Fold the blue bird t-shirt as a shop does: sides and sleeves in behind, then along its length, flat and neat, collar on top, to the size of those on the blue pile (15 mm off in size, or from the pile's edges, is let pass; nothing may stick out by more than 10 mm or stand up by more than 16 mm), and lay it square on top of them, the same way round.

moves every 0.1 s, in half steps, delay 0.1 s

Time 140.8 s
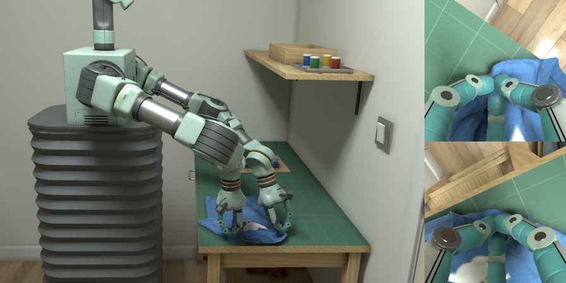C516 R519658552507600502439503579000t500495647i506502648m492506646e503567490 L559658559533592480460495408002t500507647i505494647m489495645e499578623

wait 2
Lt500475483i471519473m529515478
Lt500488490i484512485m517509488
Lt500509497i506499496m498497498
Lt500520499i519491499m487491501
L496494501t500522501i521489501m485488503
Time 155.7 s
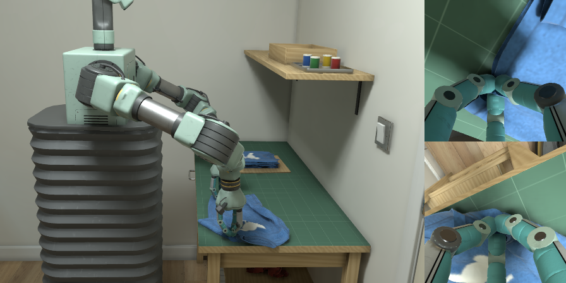C516 R519658552507600502439503579000t500495647i506502648m492506646e503567490 L511663630500600500591500459001t500507646i505497648m490495646e479582689

L498504498
hold
hold
L498502500
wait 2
R498496500 L498496500
R498492500 L500490500
R498484500500500502500 L502480500
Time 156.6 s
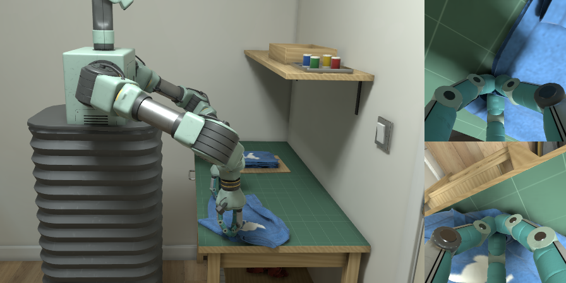C516 R519658552507600502439503579000t500495647i506502648m492506646e503567489 L511662629500600500591500459001t500507646i505496648m490495646e479582689

R500478500497500504500 L504468501
R500472500497500506500e509476505 L504458503
R500470502497500508500e511474508 L503452505i469518471
R498466500499500508500e509474505 L503450506
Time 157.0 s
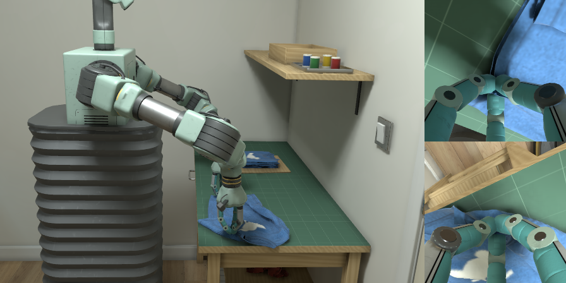C516 R519655552504600501439502579000t500495647i506502648m493506646e504564490 L512658630500600500591500459000t500507646i505497648m490495646e480579690

R500464502499500508500 L505450507
R500462500 L503450506
R502458502 L503450506
R500458502 L501450508
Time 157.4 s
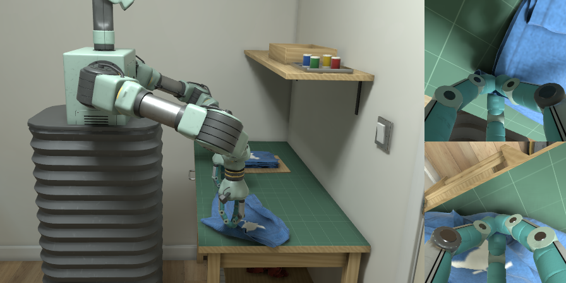C516 R520648552500600500438500579000t500495647i506502648m493506646e505559490 L513648631500600500591500459000t500507646i505497648m490495646e481574692

R499456504 L501450510
R499454506 L500450512
R499452506 L500450512
R501450508 L500450514
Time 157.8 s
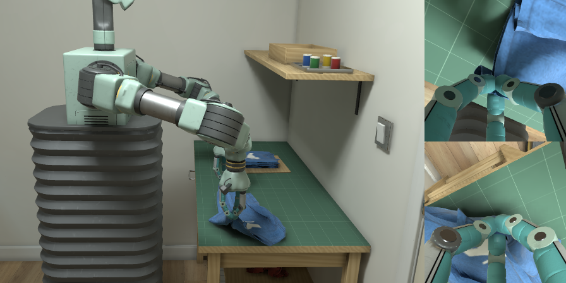C516 R520642553500600500438500579000t500495647i506502648m493506646e506555489 L513641633500600500591500459000t500507646i505497648m490495646e481569694

R501450508 L498452514
R501450508 L498454514
R499454508 L498460512
R499462508 L499468510
